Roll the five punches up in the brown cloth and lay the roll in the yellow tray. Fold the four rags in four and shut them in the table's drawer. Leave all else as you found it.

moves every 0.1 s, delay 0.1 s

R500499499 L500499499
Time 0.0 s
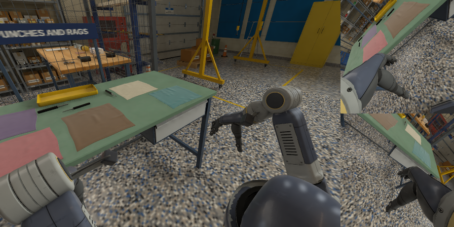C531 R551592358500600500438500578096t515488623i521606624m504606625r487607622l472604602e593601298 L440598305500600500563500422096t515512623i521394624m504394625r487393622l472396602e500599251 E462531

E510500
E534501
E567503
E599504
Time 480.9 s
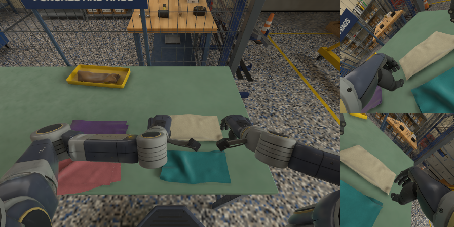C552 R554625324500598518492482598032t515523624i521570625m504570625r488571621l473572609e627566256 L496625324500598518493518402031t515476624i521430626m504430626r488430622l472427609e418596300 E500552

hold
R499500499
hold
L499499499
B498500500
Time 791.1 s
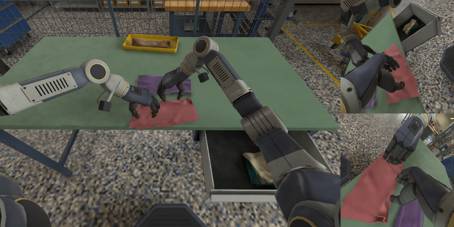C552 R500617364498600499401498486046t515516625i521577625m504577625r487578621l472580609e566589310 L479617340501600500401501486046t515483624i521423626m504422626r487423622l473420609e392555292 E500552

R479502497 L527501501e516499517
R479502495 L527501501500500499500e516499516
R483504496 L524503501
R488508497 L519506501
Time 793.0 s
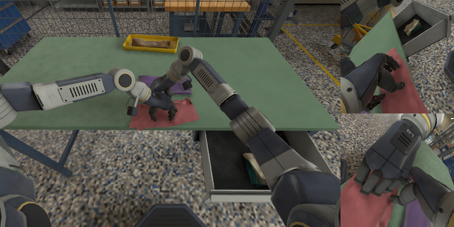C552 R490624363499600500401499486046t515517625i521577625m504577625r487578621l472580609e560591310 L493625341502600500401502486046t515483624i521423626m504422626r487422622l473420609e401558301 E500552

hold
R500501499
Rt501500499
hold
hold
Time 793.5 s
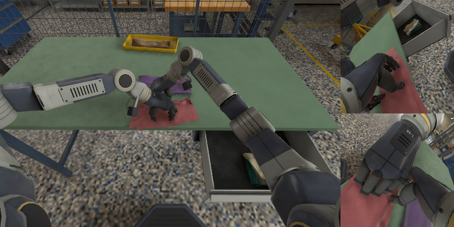C552 R490624363499600500401499486046t515516624i521577625m504577625r487578621l472580609e560591310 L493625341502600500401502486046t515483624i521423626m504422626r487422622l473420609e401558301 E500552

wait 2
Rt500504501i500495500m500495500r500495500l500494500 Lt500494500i500507500m500506500r500505500l500504500
hold
Rm500495500r500495500l500494500 Lt500494500i500507500m500506500r500505500
Rt500505500i500496500m500495500r500495500l500494500 L500500499t500495500i500508500m500506500r500506500l500504500
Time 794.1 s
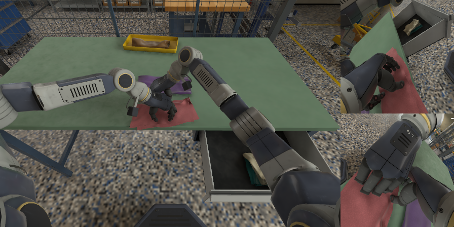C552 R490624363499600500401499486039t515519625i521572625m504572625r487573622l472574609e560591310 L493625341502600500401502486034t515478624i521429626m504428626r487427622l473424609e401558301 E500552

Rt500505500i500496500m500495500r500495500l500494500 Lt500496500i500507500m500506500
Rt500505500i500496500m500495500r500495500l500495500 Lt500496500i500508500m500506500r500506500l500504500
Rt500505500i500495500m500495500r500495500l500495500 Lt500495500i500508500m500506500r500506500l500504500
Rt500505500i500496500m500495500r500495500l500495500 Lt500495500i500508500m500506500r500506500l500504500
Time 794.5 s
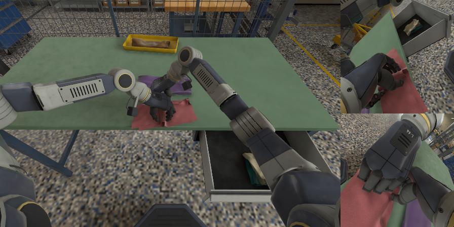C552 R490624363499600500401499486029t515523625i521568625m504566625r487567622l472567609e560591310 L493625341502600500401502486022t515474625i521438626m504436626r487434622l473429609e401559301 E500552

Rt500506500i500495500m500495500r500495500l500495500 Lt500495500i500508499m500506500r500506500l500505500
Rt500506500i500495500m500495500r500495500l501495500 Lt500495500i500508499m500506500r500506500l500505500
Rt500506500i500495500m500495500r500495500l501495500 Lt500495500i500508499m500506500r500506500l500505500
Rt500506500i500495500m500495500r500495500l500495500 Lt500494499m500506499r500506500l500506500
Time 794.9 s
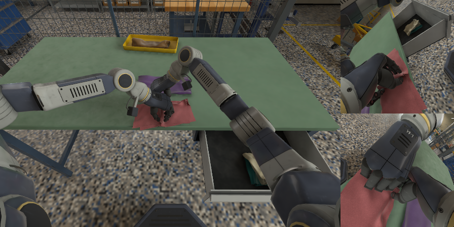C552 R490624363499600500401499486017t515529625i521562625m504560625r487560622l473561609e560591310 L493625341502600500401502486009t515469625i521447626m504443626r487442622l473435609e401559301 E500552

Rt500506500i500495500m500495500r500495500l500495500 Lt500493499i500507498m500507499r500506500l500506500
Rt500507500i500495500m500494500r500495500l500495500 Lt500493499m500507499r500506500l500506500
Rt500508499i500494499m500494499r500495500l500495500 Lt500498499m500507499r500506499l500506500
Rt500503499i500493499m500493499r500495500l500495500 Lt501494499i499502500m500503499r500506499l500508500
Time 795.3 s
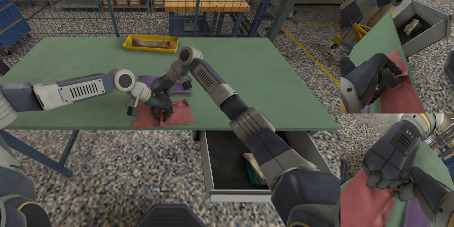C552 R490624363499600500401499486009t515532626i521558626m504555626r487554622l472555609e560591310 L493624341502600500401502486006t514469625i521451625m504447627r487448622l472442610e401559301 E500552

Ri500493499m500493499r500495500l500495500 Lt501489498i499504499m501504498l500509500
Rr500495500l500496500 Lt502484496i499506498
Ri500494499m500495499r500496500 Lt502484495i499507497m501505497
Ri500494499 Lt502484495r501503499
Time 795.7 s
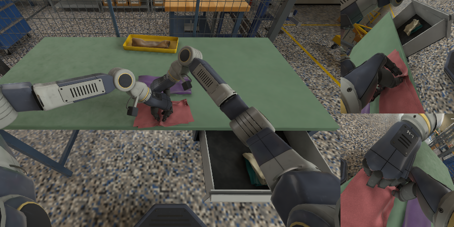C552 R489624363498600500401498486005t515532625i521553626m504550626r487549622l472550609e560591310 L493624341502600500401502486005t514469625i521451625m504446627r487450622l472450610e401559301 E500552

hold
R502502500t500507498i499498499m501498499 Li500505498m500505498
Rt501512497i499496498m501497498
Rt501516496i499494498m501496498
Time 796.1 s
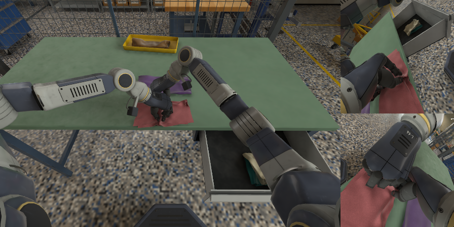C552 R489624363498600500401498486004t515532625i521551626m504549626r487547622l472549609e560591310 L493624341502600500401502487004t514469625i521453624m504447626r487451622l472451610e401559301 E500552

hold
Rm500495498
Ri499493497
Rm500494497
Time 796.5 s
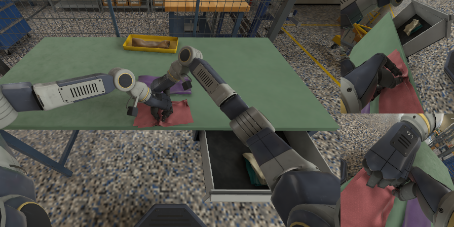C552 R490624363498600500401498486002t515534625i521551626m504550626r487547622l472549609e560591310 L493624341502600500401502487004t514469625i521453624m504447626r487451622l472451610e401559301 E500552

Rt501514496
R502501500 L500499499
R501497500 L500496499
R501494500 L501492499
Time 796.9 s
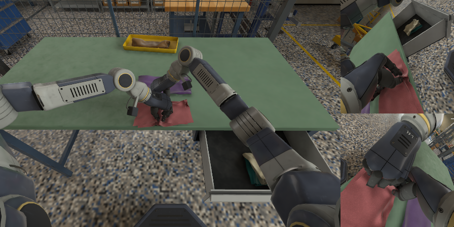C552 R490624363499600500401499486001t516535625i521552626m504550626r487547622l472549609e560591310 L493624341502600500401502487004t514469625i521453624m504447626r487451622l472451610e401558301 E500552

R501490500 L501489499e500492501
R501487499 L501488500
R501487499 L500488500t502484496
R501488499 L500488500
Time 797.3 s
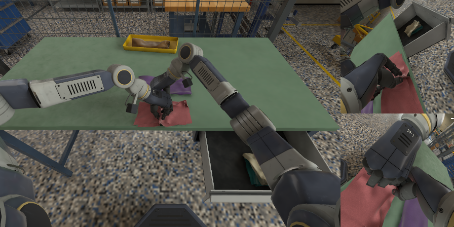C552 R490620363499600500401499486000t516536625i521552626m504549626r487547622l472549609e560589311 L493620341502600500401502486004t514469625i521453624m504447626r487452622l472451610e401556301 E500552

R500488499 L500488500
R500489499 L501489500
R500491499500499500500 L501490500
R501493499 L501493499
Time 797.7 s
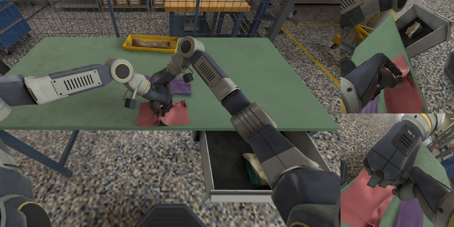C552 R490615363498600500401499486000t516536625i521552626m504549626r487547622l472549609e559587311 L493616342502600500401502486004t514469625i521453624m504447626r487452622l472451610e401554301 E500552

L500497499
hold
hold
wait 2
R500495499 L501495499
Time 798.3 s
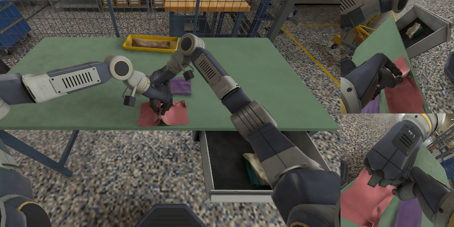C552 R490614363499600500401499486000t516536625i521552626m504549626r487547622l472549609e559587312 L493614342502600500401502486004t514469625i521453624m504447626r487452622l472451610e401553300 E500552

R500489499 L501490499
R501484499 L501485499e503490501
R501482499 L500482499
R501480499 L501480498
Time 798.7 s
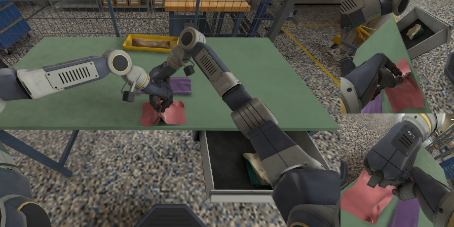C552 R490608363498600500401498486000t516536625i521552626m504549626r487547622l472549609e559584313 L493608342502600500401502486004t514469625i521453624m504447626r487452622l472451610e401549300 E500552

R501478499 L501478498
R501478498 L501478499
R501477498e500485504 L501478499e502488499
R502478497 L501478497
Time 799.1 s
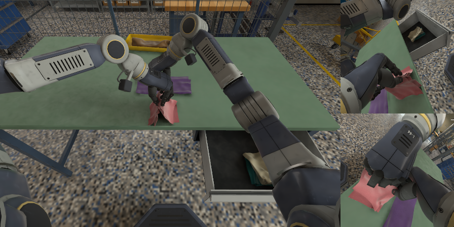C552 R490598363499600500401499486000t516536625i521552626m504549626r487547622l472549609e559579315 L493599342502600500401502486004t514469625i521453624m504447626r488452622l472451610e401544299 E500552

R504479495 L502479495
R506482490500502500500 L504482490500501500500
R508485485500504500500 L505485486500503500500
R509491482500504500500 L507490482500504500500
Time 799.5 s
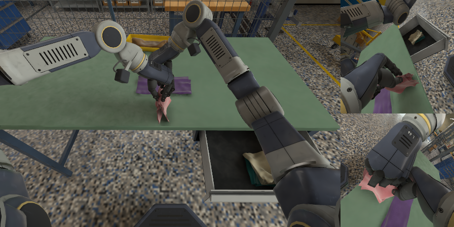C552 R492590359499600500401499489000t516536625i521552626m504549626r487547622l472549609e562577315 L495591338502600500401502488004t514469625i521453624m504447626r488452622l472451610e401541298 E500552

R510495480500504500500 L508495479500504501500e502495500
R511498479500504500500 L508497479500504500500e501495499
R510499480500504500500 L507498479500505500500e501497500
R509498481499504500500 L506498480500504500500e502499501
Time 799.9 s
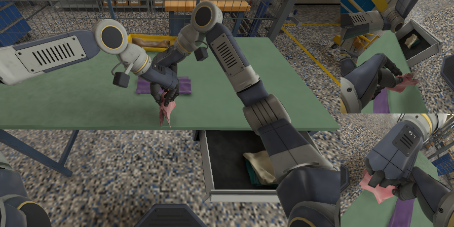C552 R497589350498600501400499496000t516536625i521552626m504549626r487547622l472549609e568583312 L498589329502600500400502496004t514469625i521453624m504447626r488452622l472451610e401539298 E500552

R509498482499504500500 L506499482500504500500e501500501
R507499485 L505499485500503500500e502499501
R505499489500502500500 L504498488500502500500e502499501
R503499493 L502499492e502500501
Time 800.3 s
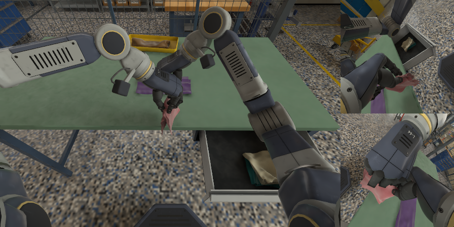C552 R499589345498600500400498500000t516536625i521552626m504549626r487547622l472549609e571586310 L500589324502600500400502499004t514469625i521453624m504447626r488452622l472451610e401538298 E500552

Le501501501
hold
hold
hold
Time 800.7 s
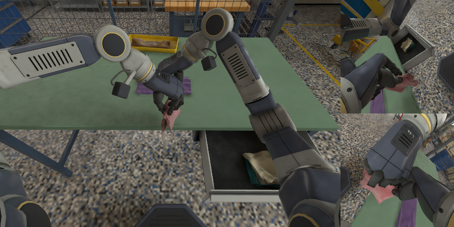C552 R500589344498600500400498500000t516536625i521552626m504549626r487547622l472549609e572587310 L500589323502600500400502500004t514469625i521453624m504447626r488452622l472451610e401538298 E500552

hold
hold
hold
L501499499e500509503
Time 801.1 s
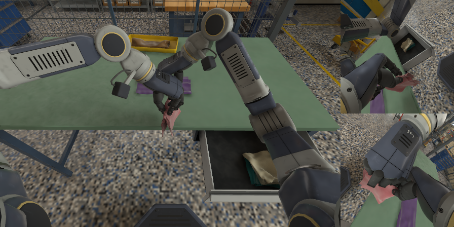C552 R500589344498600500400498500000t516536625i521552626m504549626r487547622l472549609e572587310 L500589323502600500400502500004t514469625i521453624m504447626r488452622l472451610e401538298 E500552

Le500518505
Le501521506
hold
hold
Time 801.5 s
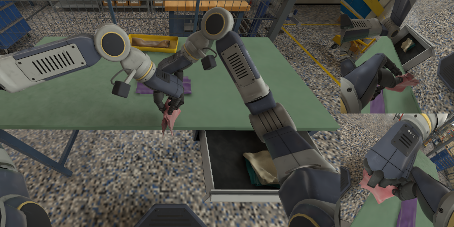C552 R500589344498600500400498500000t516536625i521552626m504549626r487547622l472549609e572586310 L500589323502600500400502500004t514469625i521453625m504447626r488452622l472451610e401544299 E500552

R501500499
hold
hold
hold
B500496500
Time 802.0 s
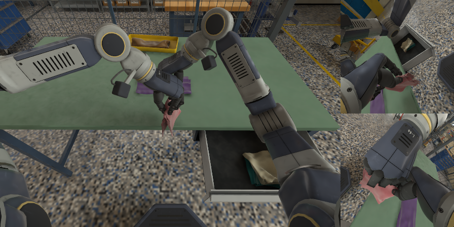C552 R500589344498600500400498500000t516536625i521552626m504549626r487547622l472549609e572587310 L500589323502600500400502500004t514469625i521453625m504447626r487452622l472451610e401544299 E500552

B499487500
B499474500
B498461500
B498450500
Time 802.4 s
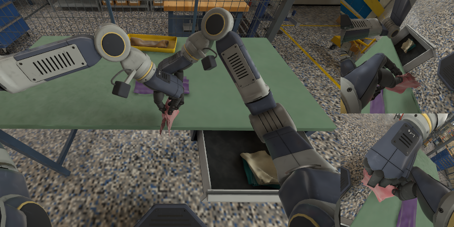C552 R501589344499600500400499500000t516536625i521552626m504549626r487547622l472549609e574587310 L501589323502600500400502500004t514469625i521453625m504447626r487452622l472451610e403544300 E500552

B498443500
B498439500
B497438499
B497440499
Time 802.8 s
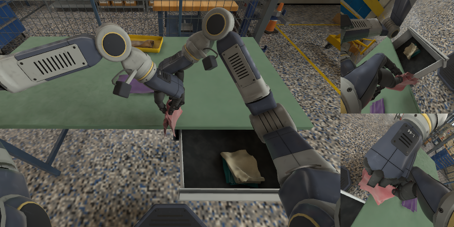C552 R500589344498600500400498500000t516536625i521552626m504549626r487547622l472549609e575587309 L500589323502600500400502500004t514469625i521453625m504447626r487452622l472451610e404544299 E500552

B498445500
B498452500
B498462500
B499473500
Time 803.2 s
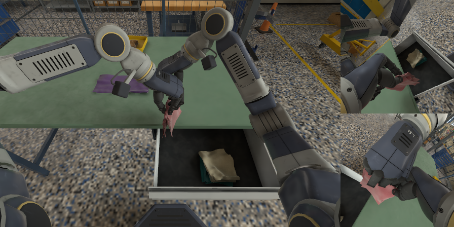C552 R499589344498600500400498500000t516536625i521552626m504549626r487547622l472549609e570587310 L500589323501600500400501500004t514469625i521453625m504447626r487452622l472451610e399544299 E500552

B500486500
hold
hold
hold
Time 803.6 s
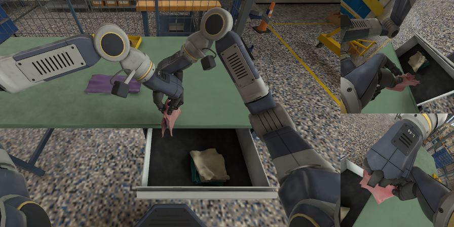C552 R499589344498600500400498500000t516536625i521552626m504549626r487547622l472549609e571587310 L500589323502600500400502500004t514469625i521453625m504447626r487452622l472451610e400544299 E500552

hold
hold
hold
hold
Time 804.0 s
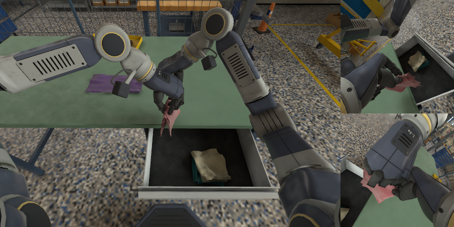C552 R500589344498600500400498500000t516536625i521552626m504549626r487547622l472549609e571587310 L500589323502600500400502500004t514469625i521453625m504447626r487452622l472451610e401544299 E500552

hold
hold
hold
hold
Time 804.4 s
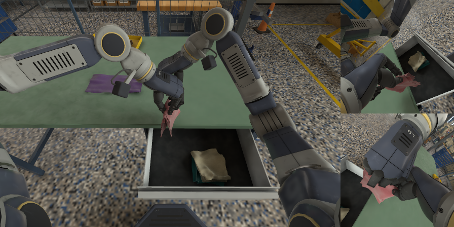C552 R500589344498600500400498500000t516536625i521552626m504549626r487547622l472549609e572587310 L500589323502600500400502500004t514469625i521453625m504447626r487452622l472451610e401544299 E500552

hold
hold
hold
hold
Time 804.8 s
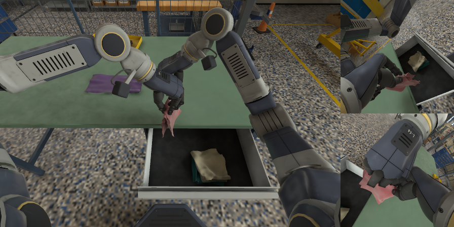C552 R500589344498600500400498500000t516536625i521552626m504549626r487547622l472549609e572587310 L500589323502600500400502500004t514469625i521453625m504447626r487452622l472451610e401544299 E500552

hold
hold
hold
hold
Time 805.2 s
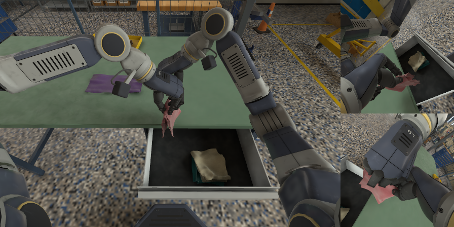C552 R500589344498600500400498500000t516536625i521552626m504549626r487547622l472549609e572587310 L500589323502600500400502500004t514469625i521453625m504447626r487452622l472451610e401544299 E500552

hold
hold
hold
hold
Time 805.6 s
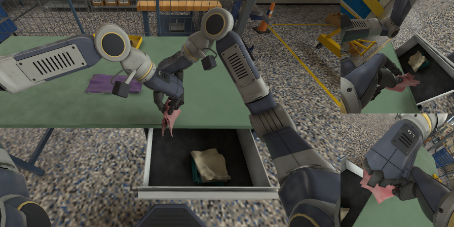C552 R500589344498600500400498500000t516536625i521552626m504549626r487547622l472549609e572587310 L500589323502600500400502500004t514469625i521453625m504447626r487452622l472451610e401544299 E500552

hold
hold
Re512489501
Re523478502
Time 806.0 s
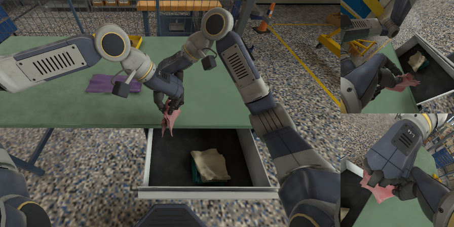C552 R500589344498600500400498500000t516536625i521552626m504549626r487547622l472549609e574585310 L500589323502600500400502500004t514469625i521453625m504447626r488452622l472451610e401544299 E500552

Re526472501
Re524470500
Re522468499
Re520466498
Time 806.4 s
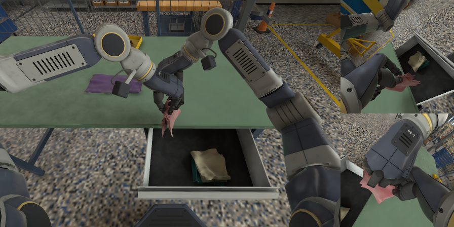C552 R500589344499600500400499500000t516536625i521552626m504549626r487547622l472549609e584572310 L500589323502600500400502500004t514469625i521453625m504447626r488452622l472451610e401544299 E500552

Re517465497
Re514465496
Re510463496 Le500500500
Re507462495
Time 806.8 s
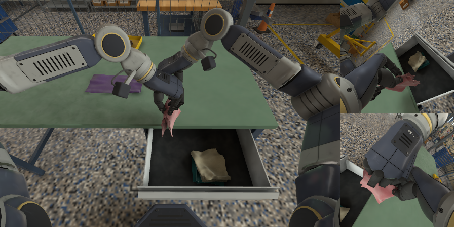C552 R500589344499600500400499500000t516536625i521552626m504549626r487547622l472549609e591556309 L500589323502600500400502500004t514469625i521453625m504447626r488452622l472451610e401544299 E500552

Re503472496
hold
hold
hold
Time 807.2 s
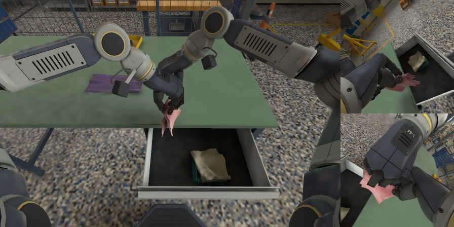C552 R500588344499600500400499500000t516536625i521552626m504549626r487547622l472549609e592548307 L500588323502600500400502500004t514469625i521453625m504447626r487452622l472451610e401543299 E500552

hold
hold
R499499493500500501500 L499500493500500501500
R498500487500500502500 L497500487500500502500
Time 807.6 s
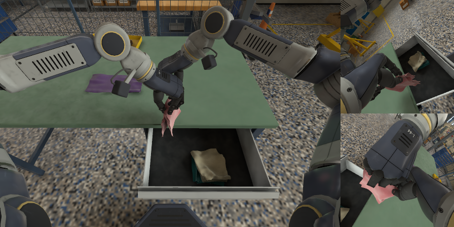C552 R500588343498600500400498500000t516536625i521552626m504549626r487547622l472549609e592548307 L500588322501600500400501500004t514469625i521453625m504447626r488452622l472451610e401543299 E500552

R497500482500500503500 L496500482500500502500
R496500479500500503500 L496501478500500503500
R495501476500500503500e510503494 L495501475500500504500
R495502473500500504500e510501493 L494501473500500504500e495496495
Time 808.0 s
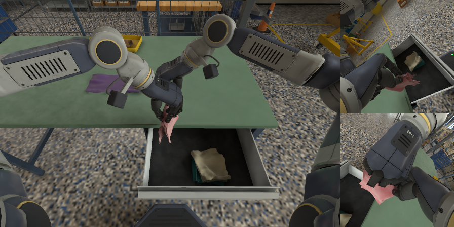C552 R498589335493600500400493500000t516536625i521552626m504549626r487547622l472549609e596550305 L498589313497600500400497500004t514469625i521453625m504447626r487452622l472451610e399540297 E500552

R494502471500500504500 L494502471500500504500e496503497
R494503471500500505500 L493503471500500505500e497502498
R493507473500500506500 L493507473499500505500e499507501
R494513476500500506500 L494513476500500506500e500507503
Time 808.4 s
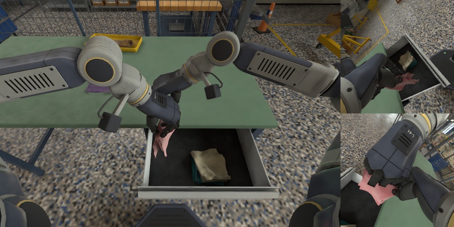C552 R495591323486599500401486500000t516536625i521552626m504549626r487547622l472549609e601552302 L495591302490600500400490499004t514469625i521453625m504447626r488452622l472451610e397542296 E500552

R495519481500500506500 L495520481500500507500
R495524487500500507500 L496524486500500507500
R496527492500500507500 L496527492500501507500
R497528495500500507500 L496528495500500507500
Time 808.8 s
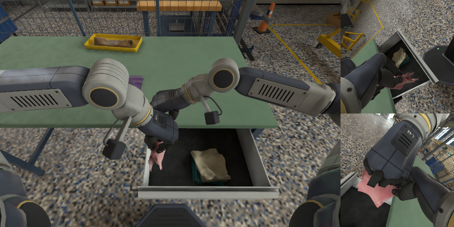C552 R492601317476597500403476500000t516536625i521552626m504549626r487547622l472549609e604562299 L492601296480598500402480500004t514469625i521453625m504447626r488452622l472451610e400542298 E500552

R497529496500500507500e504529491 L497529496500500506500e510499508
R497529496500500506500 L498529496500500506500e513500510
R498529497501500506500 L497528497500500506500
R498529498501500506500 L498528497500500506500
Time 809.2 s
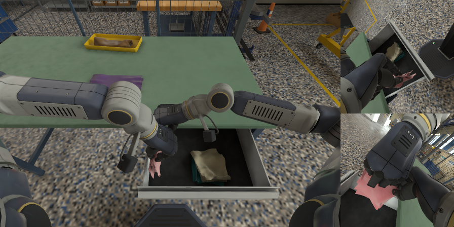C552 R490614316467594500406467500000t516536625i521552626m504549626r487547622l472549609e605575295 L490614295470595499405470500004t514469625i521453624m504447626r488452622l472451610e405543303 E500552

R499529498500500505500 L499529498501500505500
R499529498500500504500 L499529498501500504500
R499528499500500503500e497525488 L499528499500500503500e512510508
R500527499500500503500e497523487 L500527499500500503500
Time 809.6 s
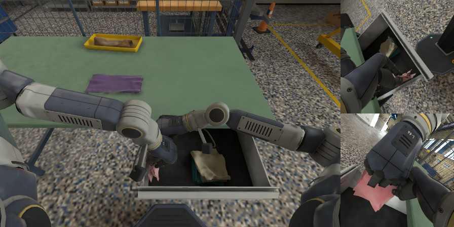C552 R490627315461592500408461500000t516536625i521552626m504549626r487547622l472549609e605588288 L490627294464593499407464500004t514468625i521453624m504447626r488452622l472451610e410548307 E500552

R501525499500500503500e497522486 L500524499500500503500
R501522499500500503500e496520487 L501521499500500502500
R500518499501500502500 L500518499501500502500
R500513499 L500514498
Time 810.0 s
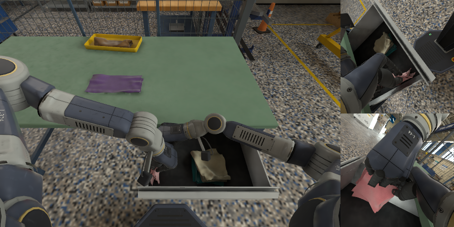C552 R490637315457590500410457500000t516536625i521552626m504549626r487547622l472549609e603597283 L490637294460592500408460500003t514468625i521453624m504447626r488452622l472451610e415552310 E500552

R500507499500500501500 L500507499500500501500
R500502499 L500502499
hold
hold
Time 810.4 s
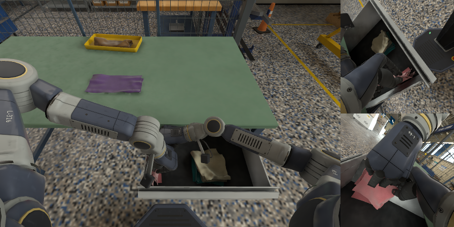C552 R490639315456590500410456500000t516536625i521552626m504549626r487547622l472549609e603599281 L490639294459591500409459500003t514468625i521453624m504447626r488452622l472451610e416554311 E500552

hold
hold
hold
hold
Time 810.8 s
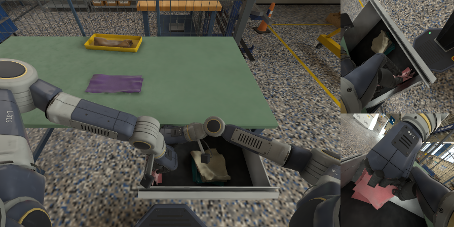C552 R490639315456590500410456500000t516536625i521552626m504549626r487547622l472549609e603599281 L490639294459591500409459500003t514468625i521453624m504447626r488452622l472451610e416554311 E500552

L499500500
hold
hold
hold
